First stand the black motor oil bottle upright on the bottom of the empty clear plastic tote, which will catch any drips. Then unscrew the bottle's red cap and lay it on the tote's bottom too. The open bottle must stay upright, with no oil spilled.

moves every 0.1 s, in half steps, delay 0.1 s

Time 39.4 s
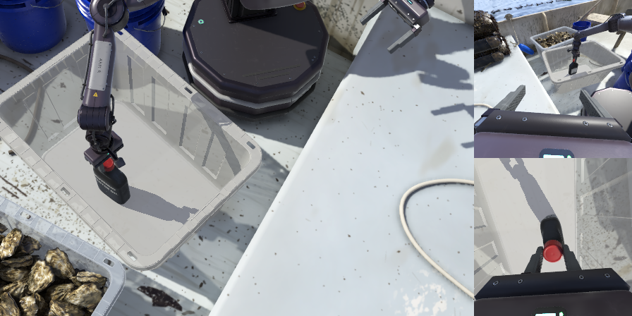C563 R439907448500600500431500428038e445803513 L621788492429551452453516587110e691783594

R503490503
R500480502
R500472500
R502468502
R502468502
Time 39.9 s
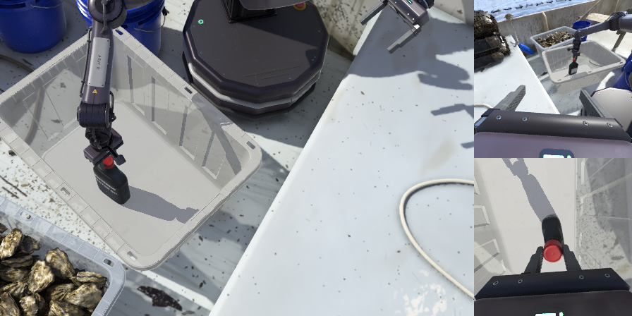C563 R440903449500600500432500426038e444801514 L620788492429551452453516587110e691783594

R500480500
hold
hold
hold
hold
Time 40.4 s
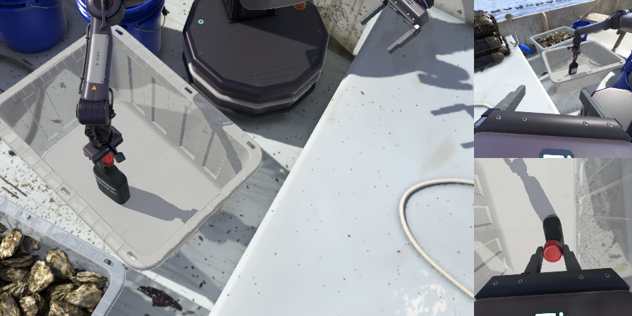C563 R440900449500600500432500426038e443799515 L620788492429551452453516587110e691783594

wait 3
R498488517
R494478536
R488478556
R485490571
R484502585
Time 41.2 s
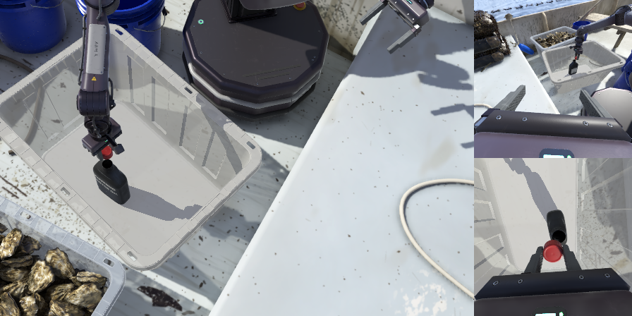C563 R439897454500600500432500426038e439792521 L620788492429551452453516587110e691783595

R484512594
R484526594
R486542585
R488564566
R492582547
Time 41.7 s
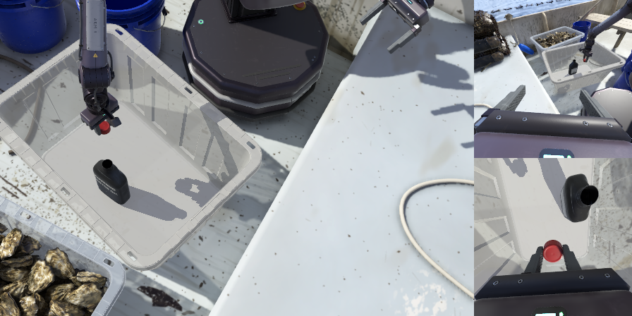C563 R434903480500600500432500426038e437777530 L621788492429551452453516587110e691783594

R495594532
R495596522
R497592515
R498588509
R499580504
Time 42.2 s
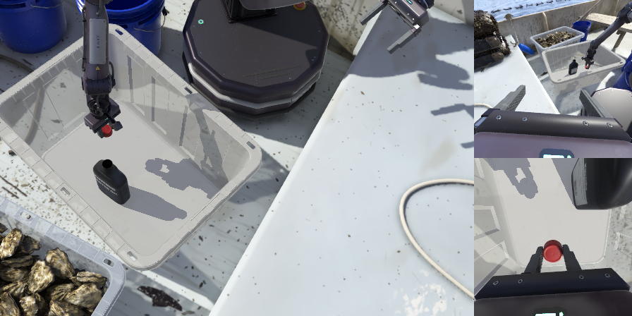C563 R432928488501600500432501426038e438792525 L620788492429551452453516587110e691783594

R500574502
R500566502
R500558502
R500550500
R500544500
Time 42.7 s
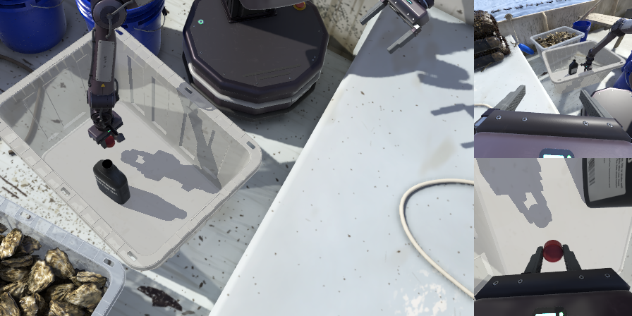C563 R432948489500600500432500426038e444811522 L620788492429551452453516587110e691783594

R500536498
R500530500
R500522500
R500514500
R500506500
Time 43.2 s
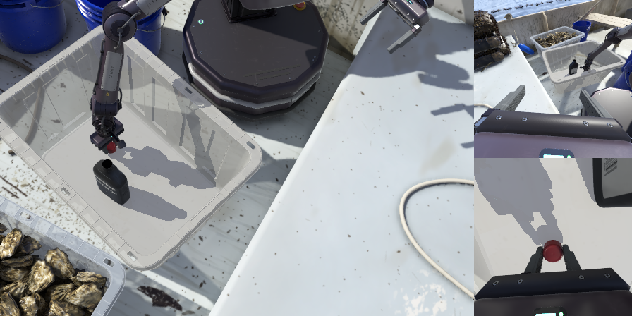C563 R432958489500600500432500426038e450822521 L620788492429551452453516587110e691783594

hold
hold
R500500500500500500518
hold
hold
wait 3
